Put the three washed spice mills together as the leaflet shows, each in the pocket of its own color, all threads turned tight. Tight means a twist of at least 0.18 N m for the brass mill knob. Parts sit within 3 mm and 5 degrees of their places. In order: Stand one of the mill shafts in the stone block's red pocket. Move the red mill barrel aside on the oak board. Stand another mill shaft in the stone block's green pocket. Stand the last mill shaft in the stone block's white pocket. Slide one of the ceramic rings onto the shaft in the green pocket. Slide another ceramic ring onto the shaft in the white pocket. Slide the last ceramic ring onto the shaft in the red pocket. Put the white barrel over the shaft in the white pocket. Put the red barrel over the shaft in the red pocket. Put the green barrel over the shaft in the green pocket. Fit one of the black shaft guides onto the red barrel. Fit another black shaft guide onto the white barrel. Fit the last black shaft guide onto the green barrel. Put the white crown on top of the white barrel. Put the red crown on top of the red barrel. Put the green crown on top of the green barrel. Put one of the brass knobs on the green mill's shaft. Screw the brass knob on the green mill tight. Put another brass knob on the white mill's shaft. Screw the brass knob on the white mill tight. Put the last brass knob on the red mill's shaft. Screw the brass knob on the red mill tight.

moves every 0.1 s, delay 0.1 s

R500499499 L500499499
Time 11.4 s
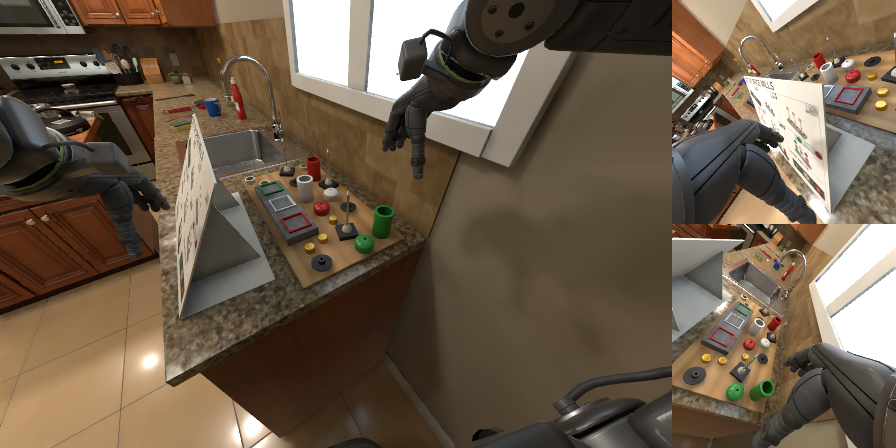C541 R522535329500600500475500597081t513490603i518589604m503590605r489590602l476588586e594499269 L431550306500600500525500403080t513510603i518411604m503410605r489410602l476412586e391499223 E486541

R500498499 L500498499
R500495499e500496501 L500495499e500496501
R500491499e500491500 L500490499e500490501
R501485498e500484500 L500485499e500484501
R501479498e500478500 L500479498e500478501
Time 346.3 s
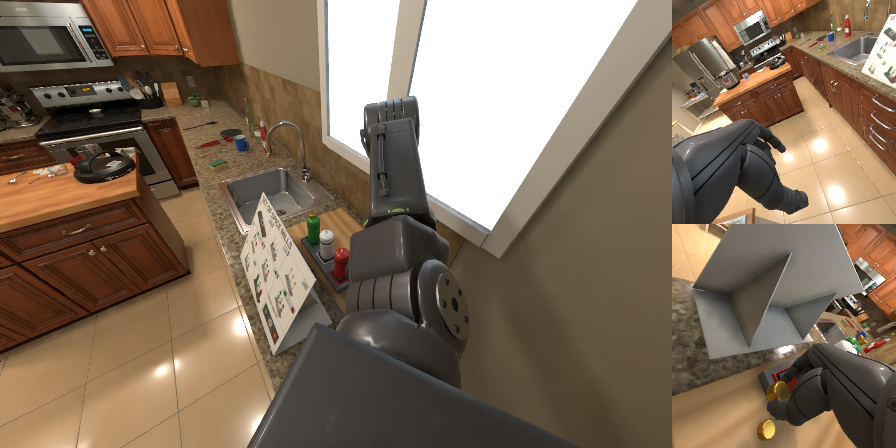C542 R512645347500600500410500544011t513523604i513554605m505538553r492535547l482535543e519531349 L375590187518597518571500430037t512495604i513427606m505463562r491466555l482467550e436565112 E435542

R493442512499476500500
R488455521499475500500e483462478
R483467529499475500500e498472483
R479481537500475500500e510485491
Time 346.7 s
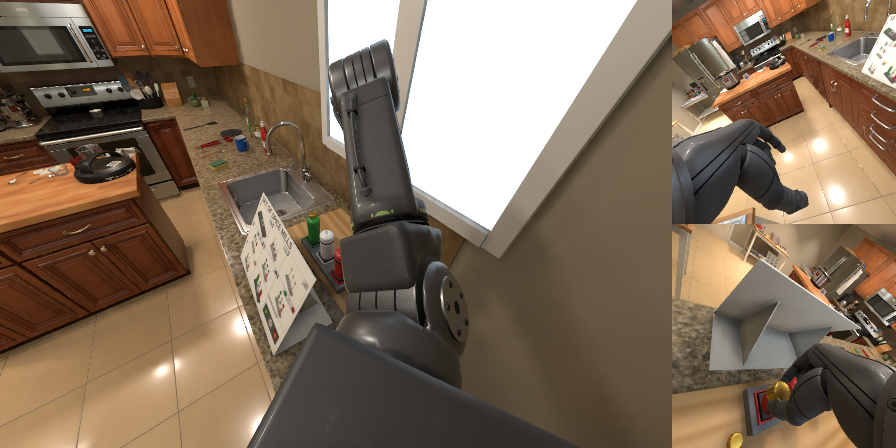C542 R510626351500600500402500520011t513523604i513554605m505538553r492535547l481536543e507515342 L375590187518597518571500430037t512495604i513427606m505463562r491466555l482467550e436565112 E435542

R476491544500475500500e506500500
R473500549501475500500e497514508
R470505551501475500500e494524514
R469507552501475500500e495531517
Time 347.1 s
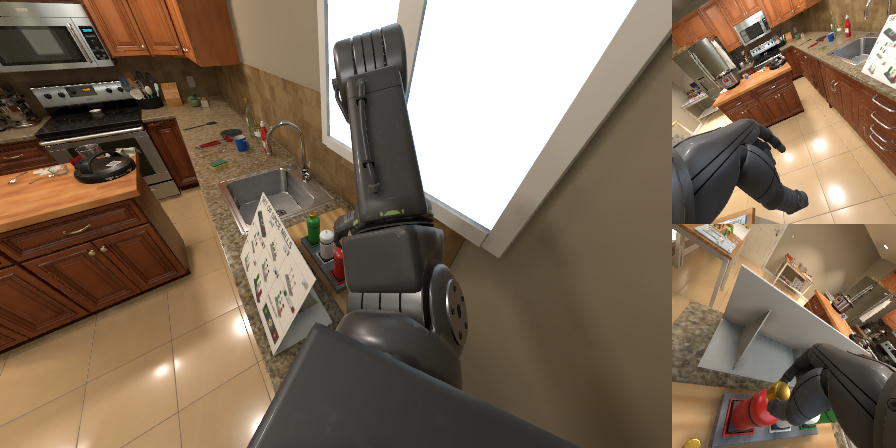C542 R502621363500600499400500492011t513523604i513554605m505538553r492535547l481536543e509512341 L375590187518597518571500430037t512495604i513427606m505463562r491466555l482467550e436565112 E435542

R468507551500476501500e499536518
R471507549501477501500e502538517
R474506544501479501500e502540516
R480505535501483500500e502536513
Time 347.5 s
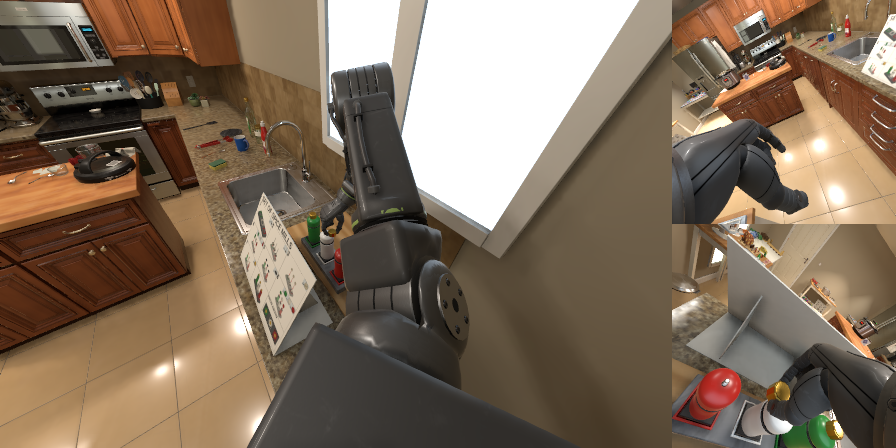C542 R492624380500600499406500465011t513523604i513554605m505538553r492535547l481536543e508523346 L376590187518597518571500430037t512495604i513427606m505463562r491466555l482467550e437565112 E435542

R486503525501488500500e501528509
R492501514
R497500506
hold
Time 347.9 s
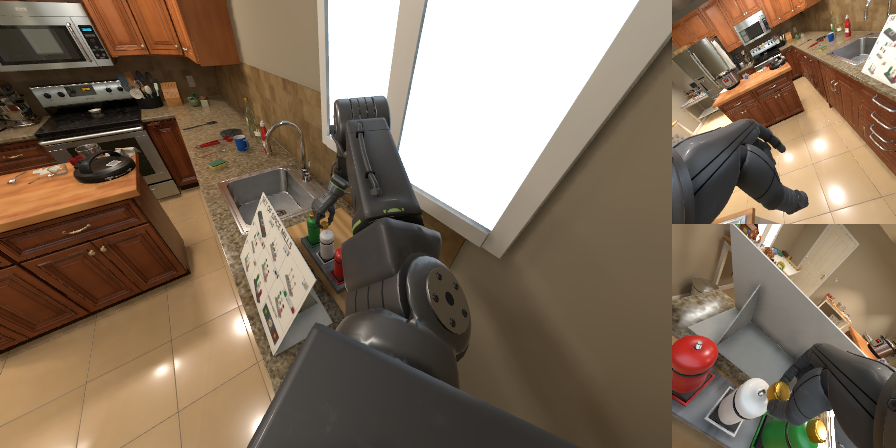C542 R486626389501600500413501450011t513523604i513554605m505538553r492535547l481536543e508533349 L376590187518597518571500430037t512495604i513427606m505463562r491466555l482467550e436565112 E435542

hold
hold
hold
R503500496
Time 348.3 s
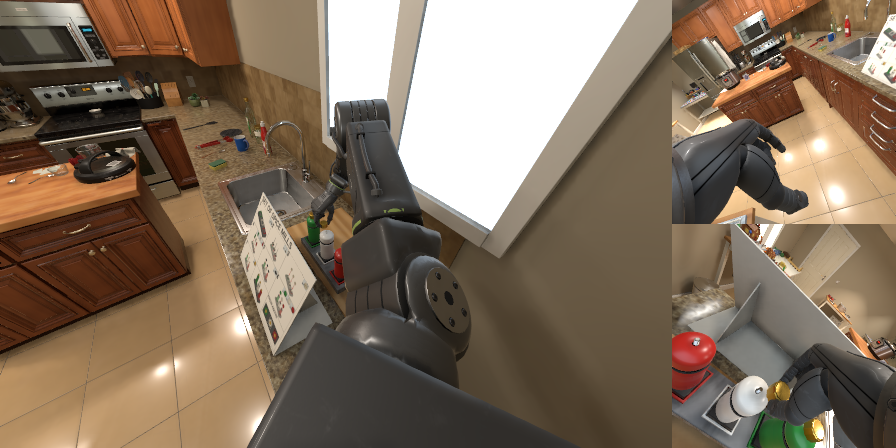C542 R486626390500600500413500450011t513523604i513554605m505538553r492535547l481536543e508533349 L376590187518597518571500430037t512495604i513427606m505463562r491466555l482467550e436565112 E435542

R505500492e508494499
R507500489e512493499
R507500489e513493499
R506503492
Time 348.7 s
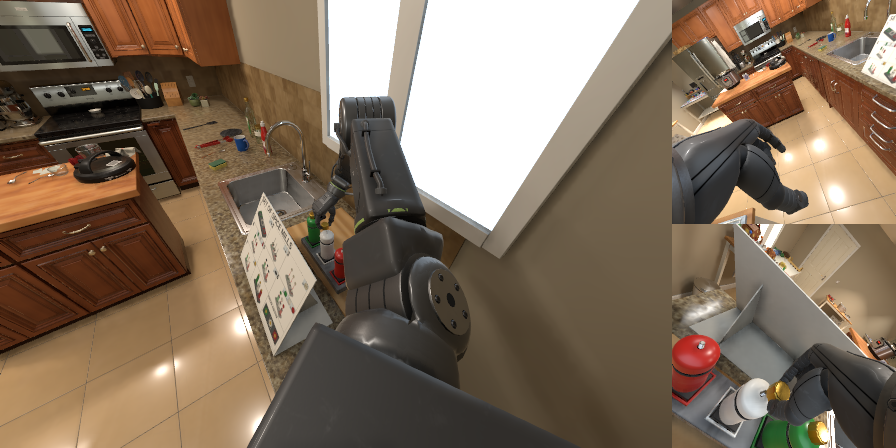C542 R488626388500600500413500450011t513523604i513554605m505538553r492535547l481536543e510532349 L376590187518597518571500430037t512495604i513427606m505463562r491466555l482467550e437565112 E435542

R503505495
R502508498
R501508499
hold
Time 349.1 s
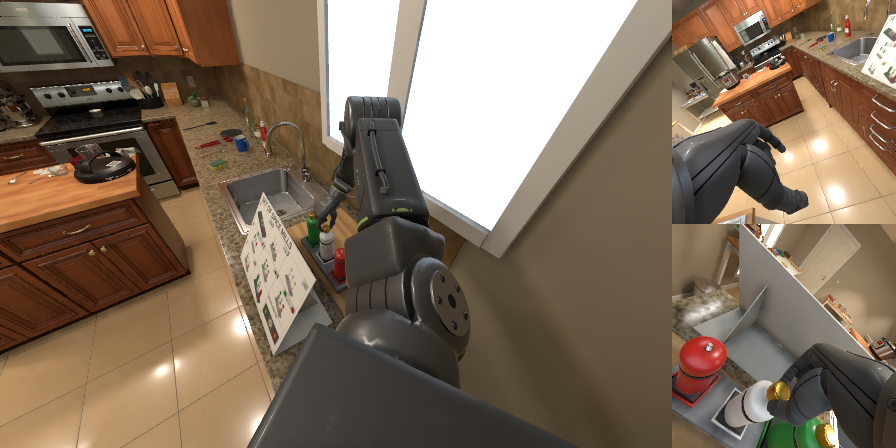C542 R488628387500600500413500450011t513523604i513554605m505538553r492535547l481536543e512532349 L375590187518597518571500430037t512495604i513427606m505463562r491466555l482467550e436565112 E435542

R501502499
hold
hold
hold
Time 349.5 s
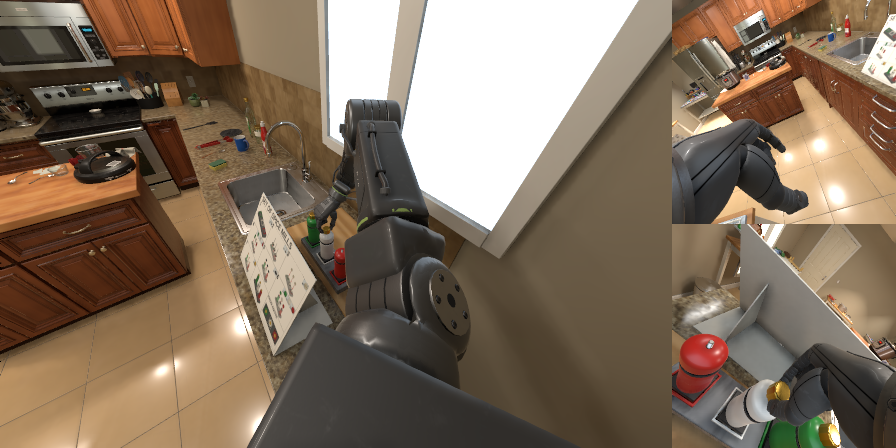C542 R488629387500600500413500450011t513523604i513554605m505538553r492535547l481536543e512533350 L376590187518597518571500430037t512495604i513427606m505463562r491466555l482467550e436565112 E435542

Re506502501
Re519503501
Re531506501
R501499499500500501500e538509500
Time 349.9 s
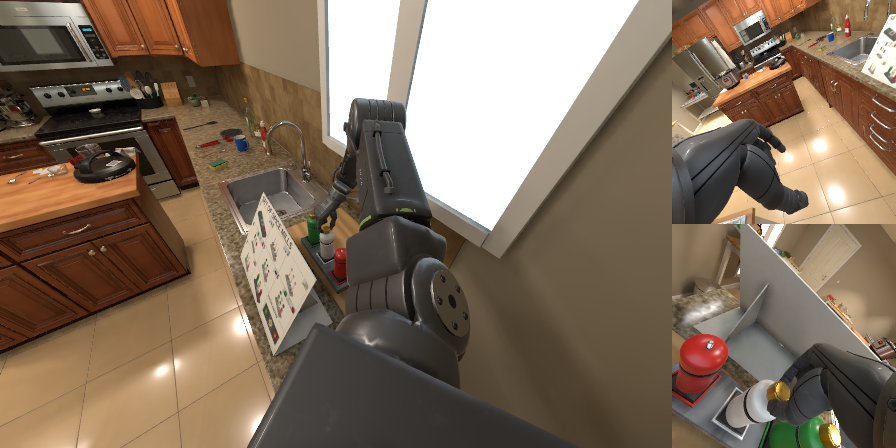C542 R488629387501600500413500450011t513523604i513554605m505538553r492535547l481536543e514533350 L376590187518597518571500430037t512495604i513427606m505463562r491466555l482467550e437565112 E435542

Re539512499
Re534514499
R501501500500501500500
R500502500500503500500t500515496r499501499e516509499
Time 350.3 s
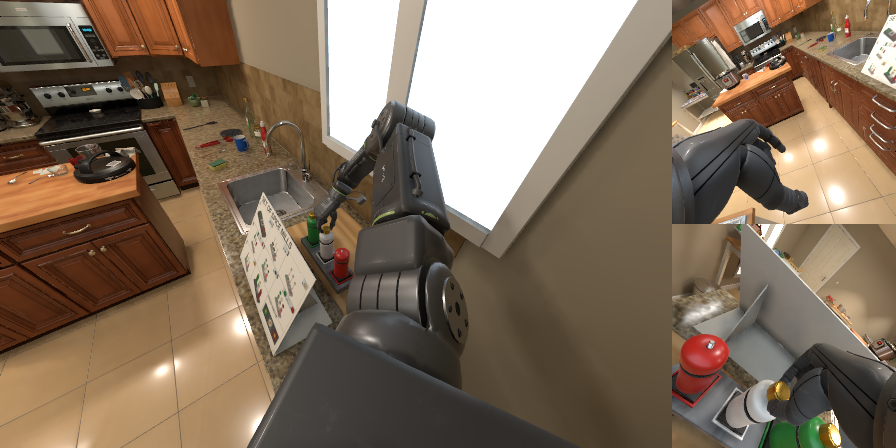C542 R488629387500600500413500450011t513523604i513554605m505538553r492535547l481536543e526536350 L375590187518597518571500430037t512495604i513427606m505463562r491466555l482467550e436565112 E435542

R500502500500505500500
R500501499500511501500
R501500499500523500500
R501500499500538500500
